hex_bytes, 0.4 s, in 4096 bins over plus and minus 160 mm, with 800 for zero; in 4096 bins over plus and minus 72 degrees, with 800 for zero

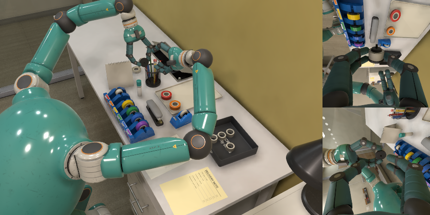R -18 671 1023, -68 39 62, 28 92 -28, 48, tips 0 -33 145, 12 32 147, -12 32 147. L -79 711 1069, 29 92 -26, 85 -12 51, 31, tips 0 24 146, 12 -24 146, -12 -25 147. Base. Camera 985, 0 68 74, 100 0 0

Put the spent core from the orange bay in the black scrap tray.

8008008008008008009F58008008008008008008008008006938A77648247D2646DF5800800800800800800800800800800800800
